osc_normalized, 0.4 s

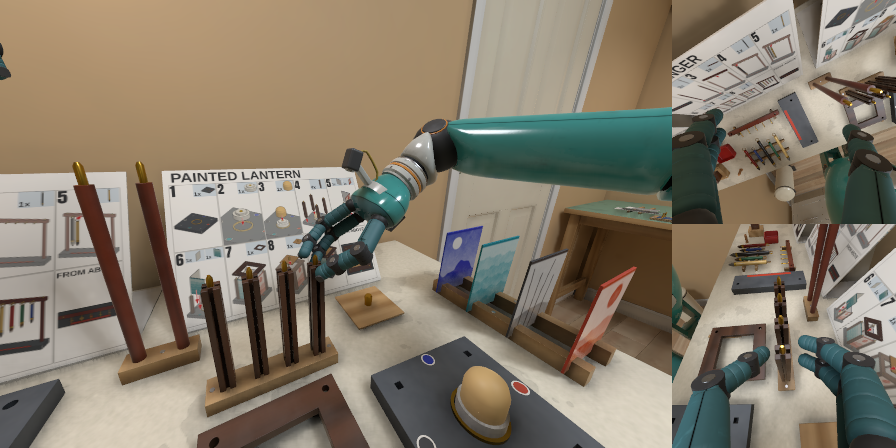R 465 50 161, -38 69 -62, 88 48 0, 31, tips 0 -24 145, 12 24 147, -12 23 147. L 415 419 376, -1 0 -100, 1 -100 0, 126, tips 0 75 145, 12 -74 147, -12 -74 147. Base. Camera 201 7 292, 95 7 -29, 8 -100 0

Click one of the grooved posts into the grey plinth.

[0.001, 0.000, -0.078, 0.000, 0.002, -0.006, 0.59, 0.000, -0.011, 0.000, 0.000, 0.004, 0.007, 0.000, 0.010, 0.001, 0.000, 0.000, 0.000, 0.000, 0.000, 0.000, -1.00, 0.000, 0.000, 0.000, 0.000, 0.000, 0.000, 0.000, 0.000, 0.000, 0.000, 0.000, 0.000]
